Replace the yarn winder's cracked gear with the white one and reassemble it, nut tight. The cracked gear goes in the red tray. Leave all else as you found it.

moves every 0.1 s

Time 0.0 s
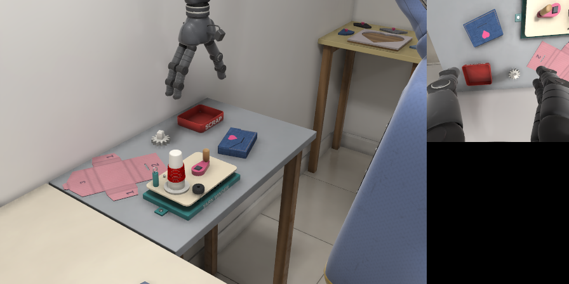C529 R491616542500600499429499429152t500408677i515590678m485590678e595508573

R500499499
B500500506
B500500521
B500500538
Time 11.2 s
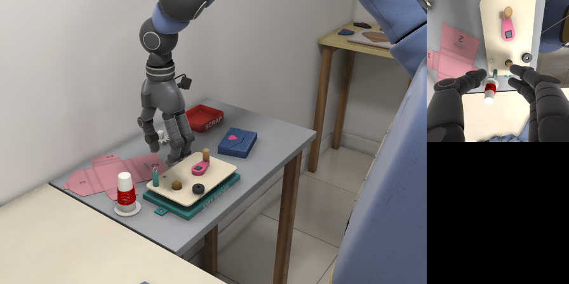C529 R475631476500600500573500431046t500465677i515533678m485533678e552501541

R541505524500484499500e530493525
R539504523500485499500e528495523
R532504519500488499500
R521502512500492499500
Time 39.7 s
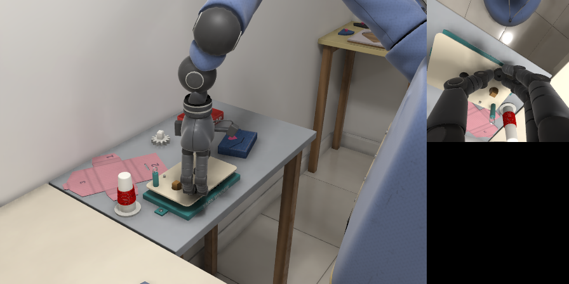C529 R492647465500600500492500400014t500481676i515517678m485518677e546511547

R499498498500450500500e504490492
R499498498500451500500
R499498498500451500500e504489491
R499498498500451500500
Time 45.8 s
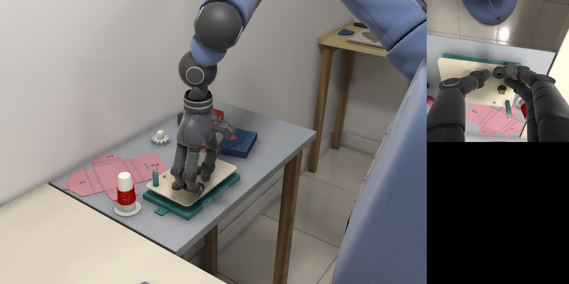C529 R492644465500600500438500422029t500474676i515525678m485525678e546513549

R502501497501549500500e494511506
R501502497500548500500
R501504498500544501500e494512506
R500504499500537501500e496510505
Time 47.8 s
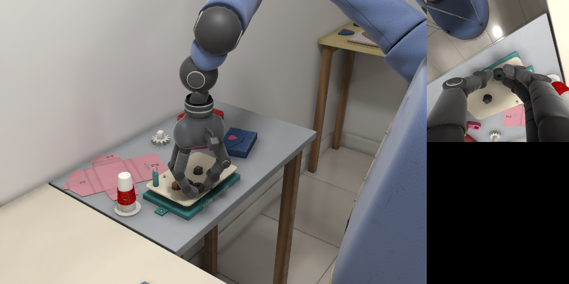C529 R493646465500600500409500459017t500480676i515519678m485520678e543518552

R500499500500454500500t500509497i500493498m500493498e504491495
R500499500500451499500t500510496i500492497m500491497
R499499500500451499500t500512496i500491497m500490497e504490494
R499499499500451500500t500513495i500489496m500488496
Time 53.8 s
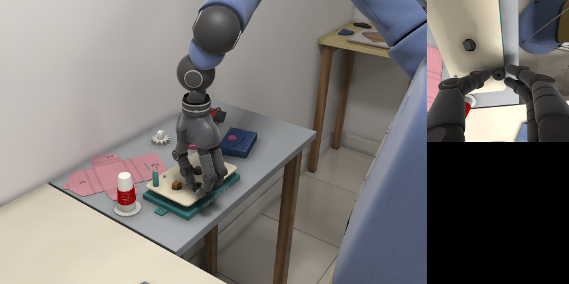C529 R492646465500600500567500426029t500474676i515525678m485525678e548505543

R500499499
hold
hold
Rt500502500i500496500m500497500
Rt500504500i500495500m500495500
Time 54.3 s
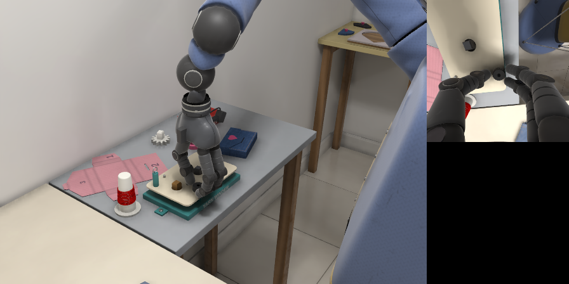C529 R491646465500600500568500426027t500475676i515523678m485524678e548505543

R500499499500499500500i500495500m500495500
Rt500504501i500494500m500495500
R501500499500498500500t500504501i500494500m500495500
R501500499501495500500t500505500i500499500m500495500
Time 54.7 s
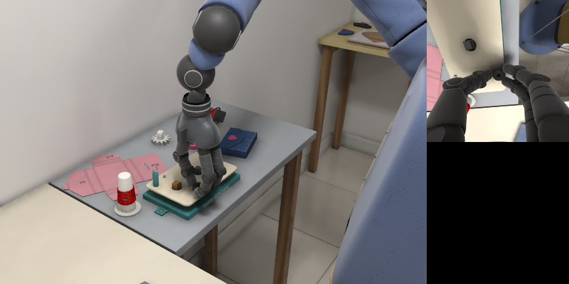C529 R492646465500600500569500428018t500479677i515518679m485519678e548505543

R500499498501484500500t500503499i500497499m500498499
R500500498500472500500t500508496i500493497m500494497
R500500498500461500500t500513494i500489495m500491496e504493494
R500499498500454500500t500515494i500488496m500490497
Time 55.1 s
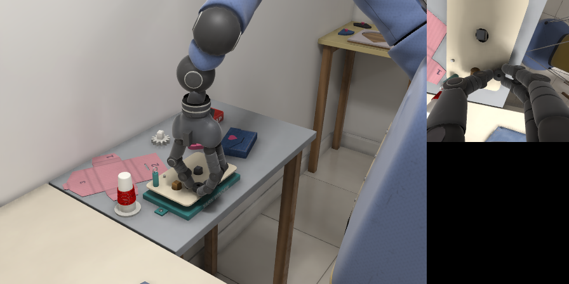C529 R491646465500600500594500465014t500480676i515517678m485517677e548503540

R500498497500451500500t500514495m500491497e504489489
R500498497500451500500i500490497
R501498498500451500500i500490496e505489489
R501499497500450499500
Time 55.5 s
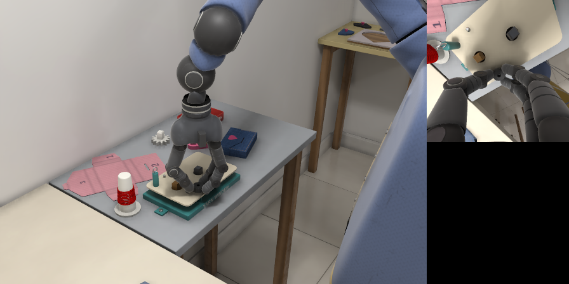C529 R491646464500600500593500536014t500480676i515517678m485517678e550498535

R501499497500450499500e504490488
R501498498500450500500
R502498498500449500500e505490489
R502498498500449500500
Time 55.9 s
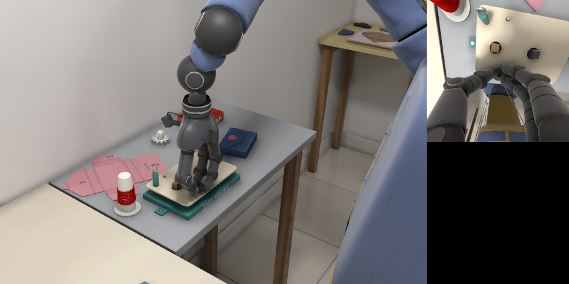C529 R492646464500600501545500589014t500481676i515517678m485517678e552494530

R502499498500450499500e505490488
R502498498500451499500
R502498499500451500500e505490488
R502499499499451500500
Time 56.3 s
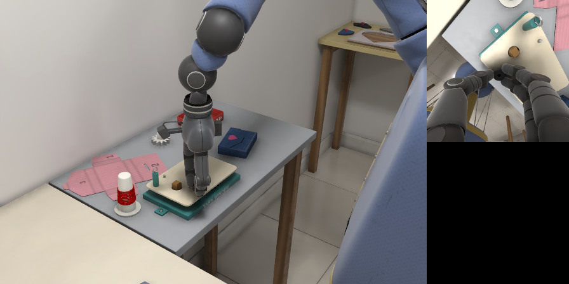C529 R492646464500600501474499597014t500481676i515517678m485517678e554489524

R502499499500451499500e504492488
R502499500500451499500e505492486
R501499499500451500500
R501499500500454500500e504493488
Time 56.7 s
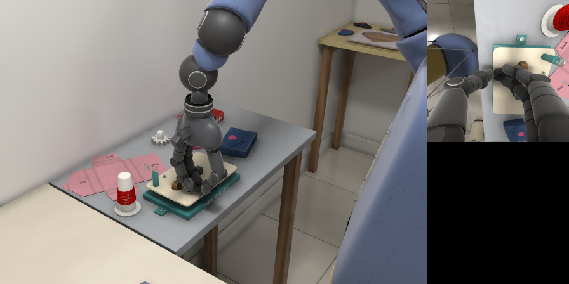C529 R493646464500600500417500556014t500481676i515517678m485517678e557485519

R501499500500459500500
R501495500500471499500
R501489499500487499500
R499485498500504500500e508494500
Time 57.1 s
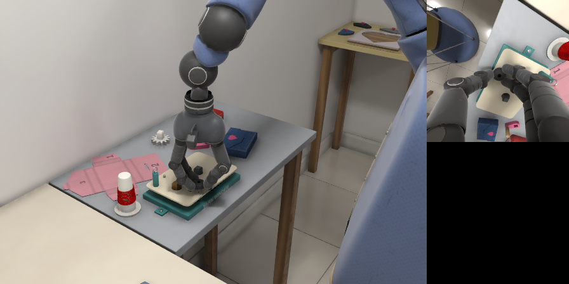C529 R493643464500600500403500526014t500481676i515517678m485517678e559483516

R496485495500521500500t500510496i500491497m500491497e504498503
R494489493500533500500t500508497i500493498m500493498e498503506
R493494493500538500500t500509496i500492497m500492497e493507508
R492497493500540500500t500511495i500490496m500491496e491509508
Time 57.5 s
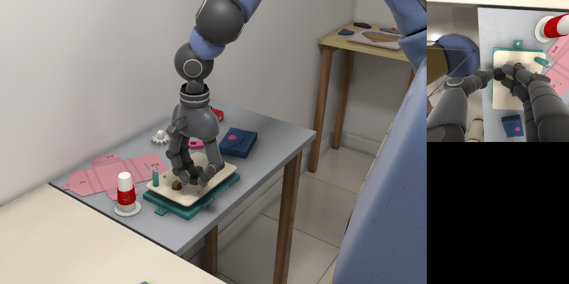C529 R490639462500600500426500567014t500481676i515517678m485517678e560483517

R492498493501540500500t500513495i500489496m500489496e489511508
R493499492501540501500m500490496e488511508
R493500492500540501500e488511508
R493501492500540501500
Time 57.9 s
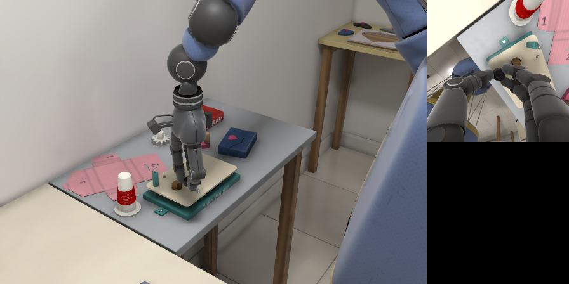C529 R487640459500600500476500597014t500481676i515517678m485517677e555487520

R493501492500540500500
R493502492500540500500
R493501492500540501500e487513505
R493502492501541501500e488512503
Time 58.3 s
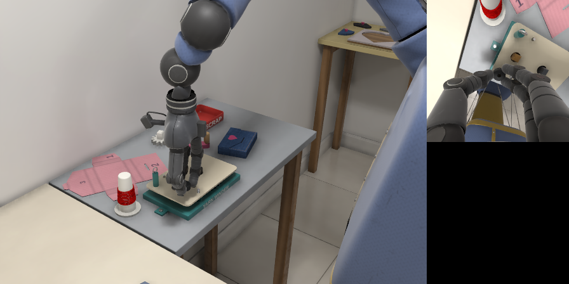C529 R484640457500600500534500594014t500481676i515517678m485517677e550492524

R493501492501541500500e487513504
R493503492500540500500e486515506
R493502492500540501500e486514506
R494503492500540501500e486515505
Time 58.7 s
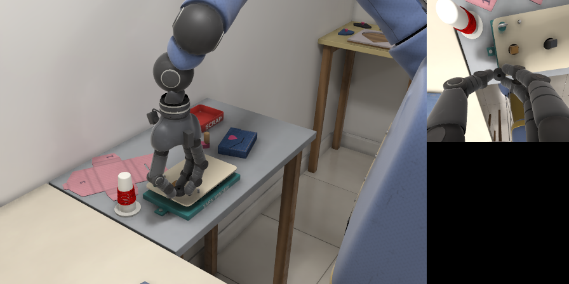C529 R481642454500600500581500559014t500481676i515517678m485517677e545498526

R494503492500540500500e486515505
R493503492500540500500e486517504
R492503493501540500500e486516504
R493504492501540501500e486517504
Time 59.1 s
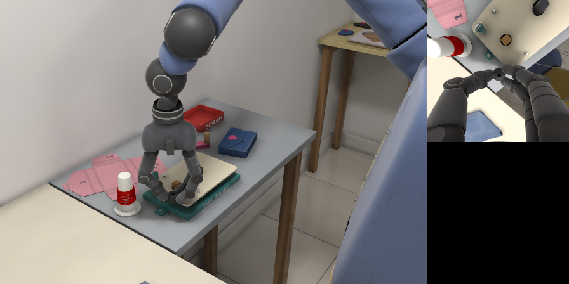C529 R478643451500600500600500504014t500481676i515517678m485517677e539504527

R493504492500540501500e486517504
R493505492500540500500e486517504
R493505492500540500500e486517503
R494507492501540500500e486519503
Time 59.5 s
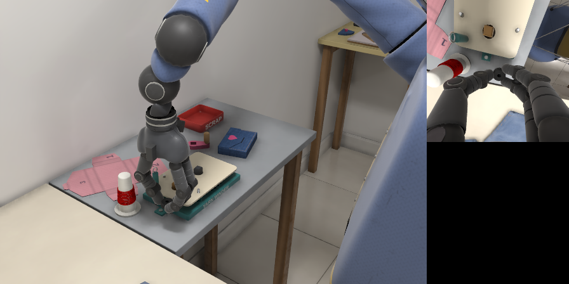C529 R475646448500600500585500448014t500481676i515517678m485517677e534511529

R493507493501540501500e486520503
R493510493500538501500e485521503
R494515494500533501500e485521502
R497517495500524500500e486520501
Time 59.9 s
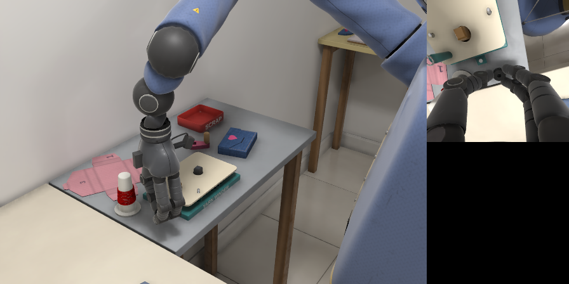C529 R472651446500600500548500413014t500481676i515517678m485517677e528519529

R499515497e490515501
R500511499e494509501
R500509499500500501500t500511496i500492497m500492497
R501506499t500508497i500493498m500493498
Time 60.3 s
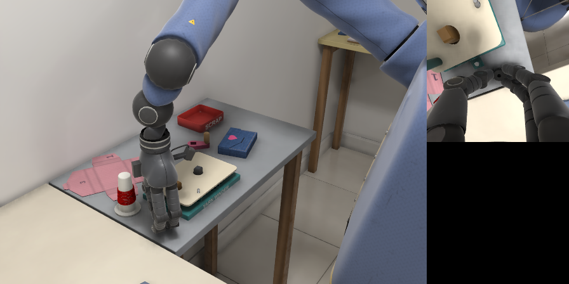C529 R472656446500600500543500410014t500481676i515517678m485517677e525523529

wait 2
Rt500510496i500492497m500492497
Rt500512496i500491497m500491497
Rt500506498i500495499m500495499
Rt500499500i500500501m500500501
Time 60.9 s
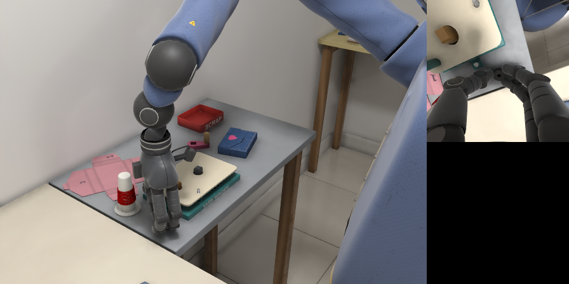C529 R472657446500600500543500410014t500480676i515517678m485517678e525524530

Rt500498500i500502500m500502500
Rt500498500i500503500m500503500
R500500499t500497500i500505500m500504500
Rt500495500i500507500m500506500
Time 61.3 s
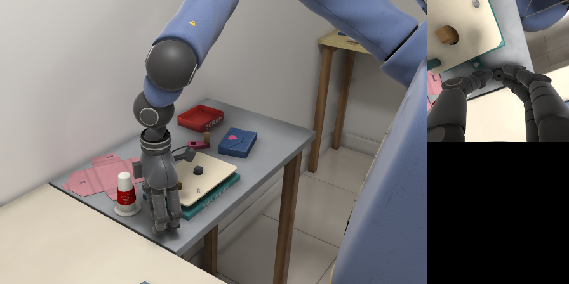C529 R472657446500600500543500410019t500478676i515519678m485520678e525524530

Rt500494500i500508500m500506500
Rt500495500i500507500m500506500
Rm500505500
Rt500499500
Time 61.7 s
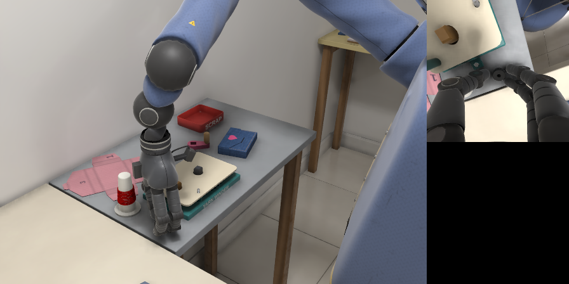C529 R472657446500600500543500410032t500472676i515526678m485526678e525524530

R500493499t500502500i500499500m500499500
R500481499t500507498i500495499m500494499
R502471503500499500500t500512496i500490498m500490498
R505465509500497499500t500513496i500490497m500490497e519478507
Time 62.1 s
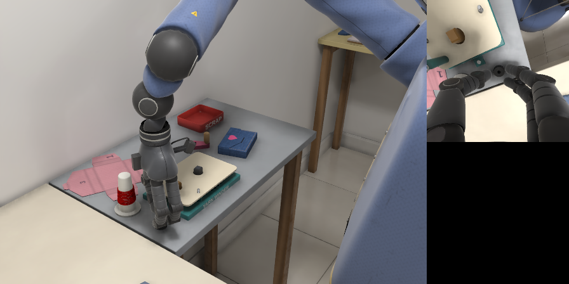C529 R472650446500600500544500410022t500478675i515522677m485522677e527520531

R510467519500492499500t500495502i500503501m500503501
R516474531500487500500i500506502
R520483541500484500500t500491503
R522488547501482500500m500503501e535487534
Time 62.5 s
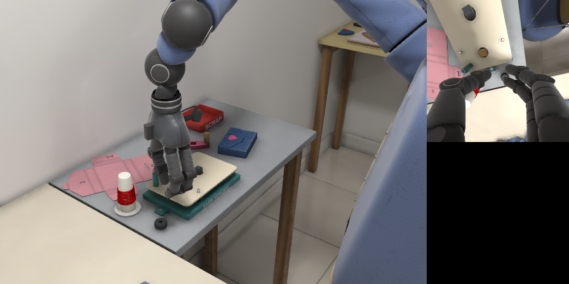C529 R478639459499600500558500419027t500474676i515524678m485524678e540511540

R522492546501482499500e535489532
R521494542501483499500e533492530
R517496534500486499500e526495524
R512499524500490499500
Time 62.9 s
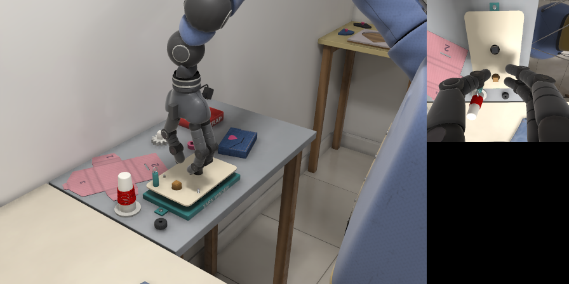C529 R487637477500600500576500435028t500474676i515524678m485525678e554508553

R507501513501494499500
R503501504
hold
hold
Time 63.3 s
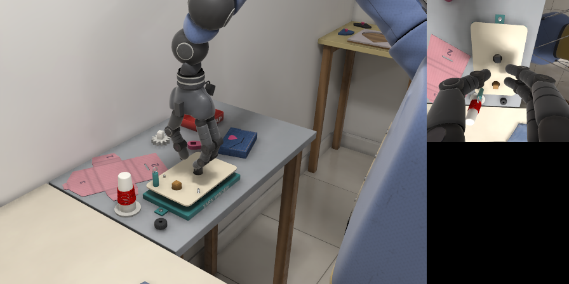C529 R488637480500600500580500440028t500474676i515524678m485525678e556507555

hold
hold
R500502499t500491500i500509500m500509500
R500505499500500501500t500483500i500518500m500517500
R500506498t500476500i500524500m500524500
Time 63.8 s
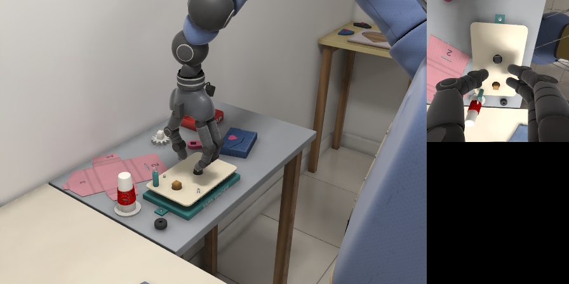C529 R488639481500600500580500439044t500466677i515532678m485532678e556508555

R500506498t500474500i500526500m500526500
R500506499t500473500i500527500m500527500
R500506499t500473500i500527500m500527500
R500506499t500474500i500525500m500527500
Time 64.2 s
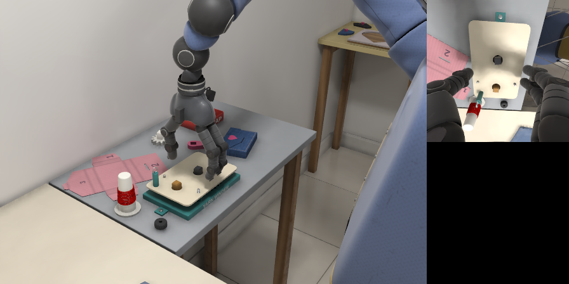C529 R488641481500600500580500439111t500432677i515565679m485565679e555510556

R500506498t500484500i500518499
R500506498t500491499i500511499m500510499
R500506498t500495499
R500509499i500502500
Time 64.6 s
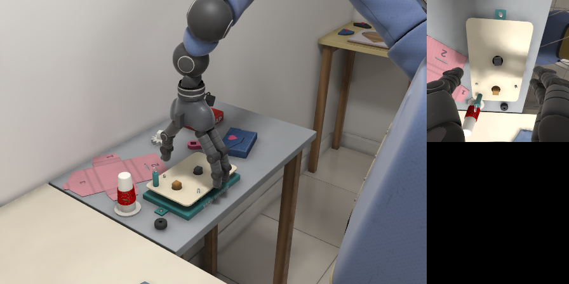C529 R488645480500600500580500440146t500415677i515584678m485584678e553511556

R500513499t500499500
R500514499499500500500e494509503
R500513499
R500507499
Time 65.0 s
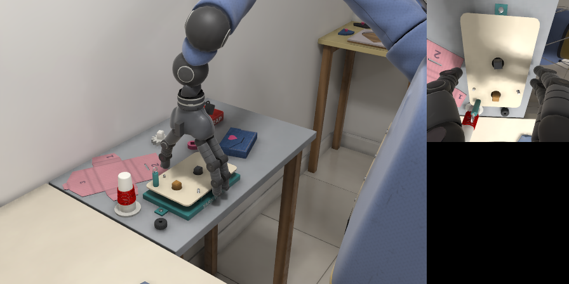C529 R488650480500600499580500440148t500414676i515585678m485584678e550514557

hold
R500499499
hold
Rt500505500i500495500m500496500
Rt500506500m500495500
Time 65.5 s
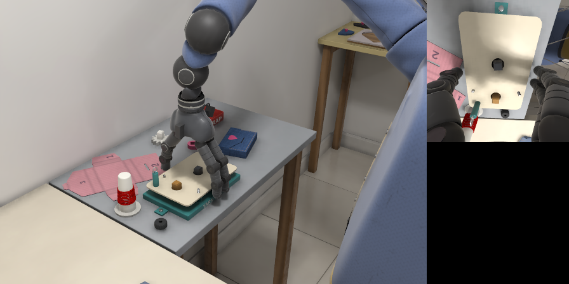C529 R488651480500600499580500440146t500415677i515583678m485583678e550515557

Ri500495500m500495500
Rt500503500i500495500m500495500
Ri500495500m500495500
Rt500502500i500495500m500496500
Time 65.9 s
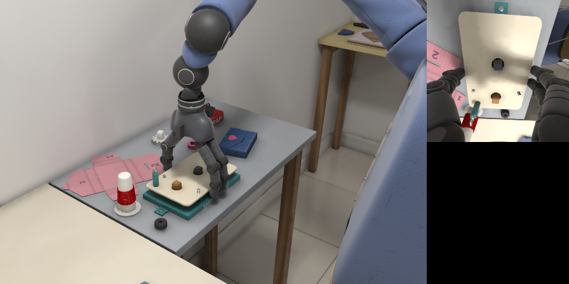C529 R488651480500600499580500440131t500421677i515574678m485575678e550515557

Rt500503500i500495500m500496500
Rt500503500i500495500m500495500
Rt500499500i500499500
Rt500505501i500496501m500497501
Rt500512502i500492501m500493501
Rt500518503i500488502m500489502
R501498499
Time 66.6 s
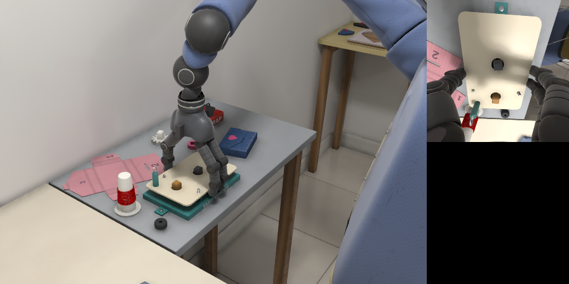C529 R488651480500600499580500440126t500424677i515572678m485572678e550515557

R501493499t500517501i500486501m500486501
R500487499t500517501i500485501
R500482498
R501480499
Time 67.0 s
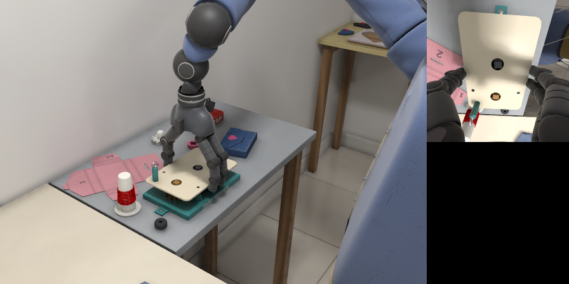C529 R488647480499600499580500440125t500424676i515571678m485571678e552513557

R505483505501500500500
R510487512
R514492518501500499500e518494510
R517496522502500499500
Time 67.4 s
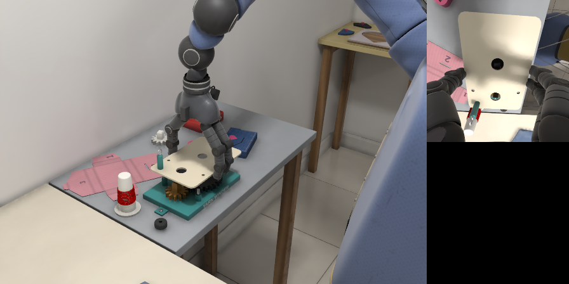C529 R492642485500600500580500440125t500424676i515571678m485571678e559509559

R518498522502500499500
R517500521
R514504518501500499500
R510507513
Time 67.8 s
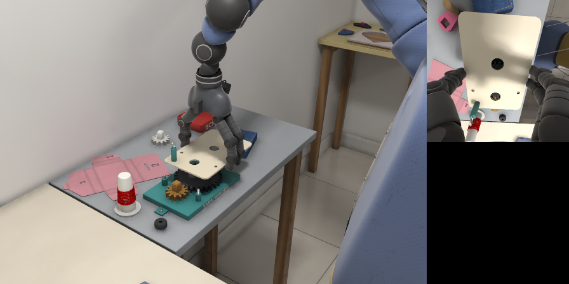C529 R499642495501600502580501440125t500424676i515571678m485571678e566510566

R506510506501500499500e499504503
R502511501501500499500
R500511498
R500511498
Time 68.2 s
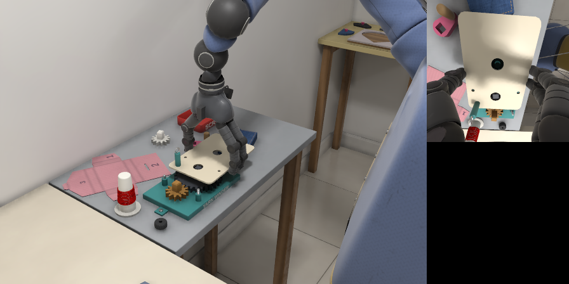C529 R500647496502600503580500440125t500424676i515571678m485571678e564511566

R501510499
R500508499
R500504499
hold
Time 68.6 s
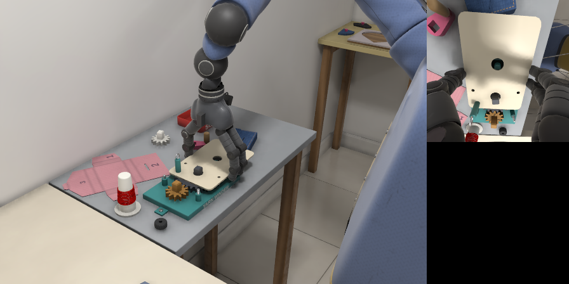C529 R500651496502600503580500440125t500424676i515571678m485571678e562514567

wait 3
Rt500509502i500494501m500494501
Rt500499500i500500501m500500501
Rt500499500i500501500m500501500
Rt500498500i500502500m500502500
Rt500497500i500503500m500503500
Rt500493500i500509500m500508500
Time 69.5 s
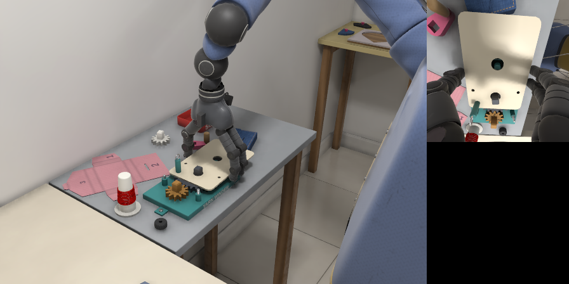C529 R500651496502600503580500440131t500420676i515574678m485574678e562514567

Rt500492500i500511500m500510500
Rt500495500
Rt500499500
Rm500501500
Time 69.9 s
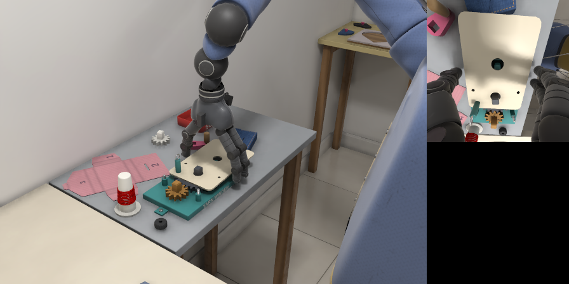C529 R500651496502600503580500440149t500414676i515585678m485584678e562514567

hold
hold
R500494499
R500484499
R500479498
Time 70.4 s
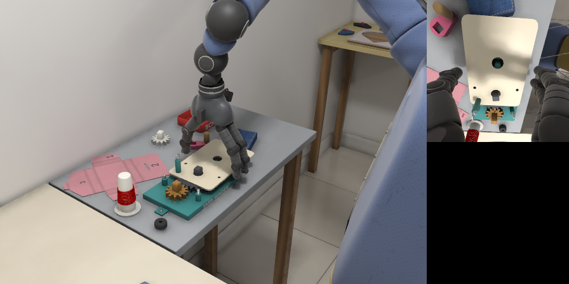C529 R500647497502600502580500440149t500414676i515585678m485585678e564513567

R500481498e510490497
R500488499
R500494499
hold
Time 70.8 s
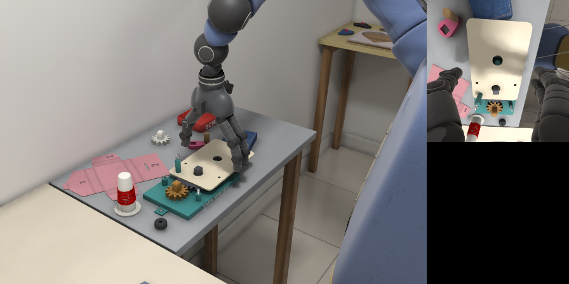C529 R500643496502600502580500440149t500414676i515585678m485585678e567509566

hold
R500491498t500505500i500496500m500496500
R498482495t500513500i500488500m500488500
R492475488
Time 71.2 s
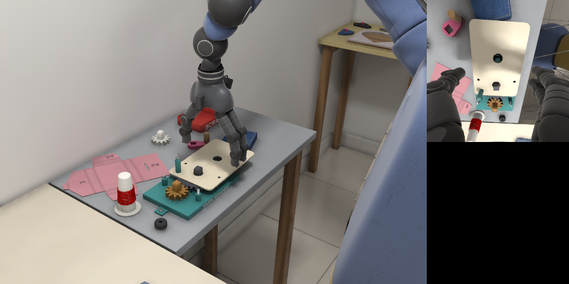C529 R499639495502600503580500439131t500423676i515577679m485576678e568508565

R486475480500500500500t500508500i500489499m500489499
R477478471499500501500t500505500i500489500m500489500e486490479
R473484464t500505500i500488500m500488500e478493474
R470490460499500501500t500506500i500488500m500487500e472498472
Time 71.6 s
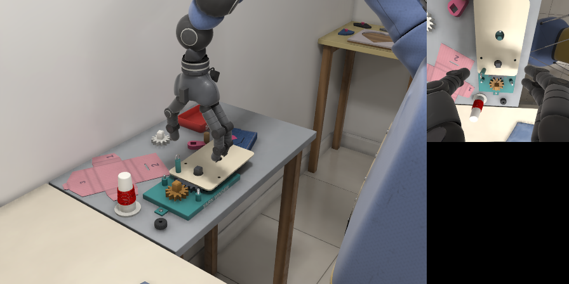C529 R489631483501600502580500440110t500430677i515563678m485562678e562503556

R470496460499500501500t500507500i500488500m500488500e470503473
R475505466t500508500i500488500m500488500e471508479
R481514474499500501500t500509500i500488500m500488500e474512486
R489518485t500509500i500488500m500488500
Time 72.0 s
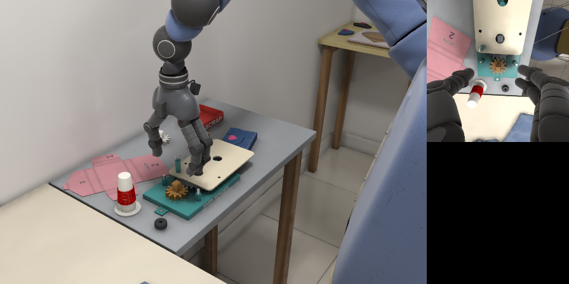C529 R479634470500600500580500440085t500440677i515548678m485548678e550505545

R495516493t500509500i500488500m500488500
R500509498t500509500i500488500m500488500
Rt500511500i500488500m500488500
Rt500512500i500488500m500488500
